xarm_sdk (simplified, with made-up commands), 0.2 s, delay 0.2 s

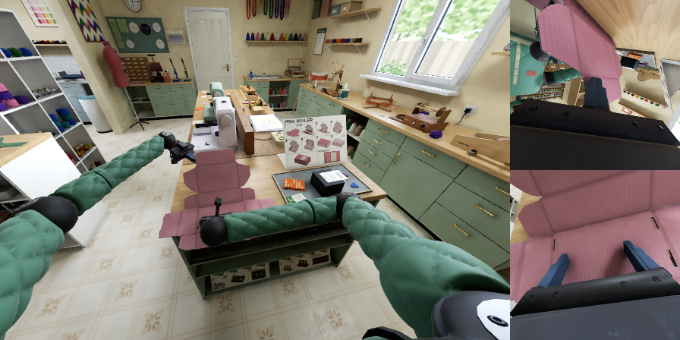R 646 20 18, 78 -3 -62, -4 -100 0, 100. L 870 80 169, -66 -69 -30, 73 -68 -6, 0. Base. Head -14 36. Camera 146 -21 621, 78 -20 -60, -24 -97 0
right.set_servo_cartesian([645.8, 19.6, 17.7, -180.0, -51.6, -2.2])
right.set_gripper_position(770)
left.set_servo_cartesian([870.2, 80.1, 169.3, -169.4, 72.4, 57.3])
left.set_gripper_position(0)
base.move(0.0, 0.0, 0.0)
head.move(-14.0, 36.1)

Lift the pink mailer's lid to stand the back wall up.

right.set_servo_cartesian([646.2, 18.7, 3.8, -180.3, -49.9, -2.1])
left.set_servo_cartesian([827.0, 86.4, 125.3, -164.9, 74.5, 57.8])
left.set_gripper_position(2)
base.move(0.0, 0.1, 0.0)
head.move(-14.1, 35.9)
